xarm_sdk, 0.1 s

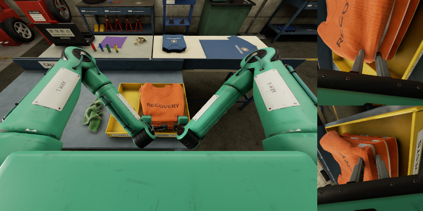R 406 -123 914, 70 -1 -71, -71 0 -70, 26. L 411 63 915, 72 1 -70, -70 2 -72, 25. Base. Head 0 56. Camera 126 0 1496, 56 0 -83, 0 -100 0
right.set_servo_cartesian([405.6, -122.7, 913.6, -135.3, -0.1, -90.4])
right.set_gripper_position(201)
left.set_servo_cartesian([411.4, 62.6, 915.0, -134.2, 1.1, -90.1])
left.set_gripper_position(193)
base.move(0.0, 0.0, 0.0)
head.move(0.0, 55.9)

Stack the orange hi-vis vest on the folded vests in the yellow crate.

right.set_servo_cartesian([402.2, -122.9, 918.1, -137.9, -0.1, -90.3])
right.set_gripper_position(309)
left.set_servo_cartesian([406.0, 62.3, 919.5, -136.8, 1.1, -90.2])
left.set_gripper_position(309)
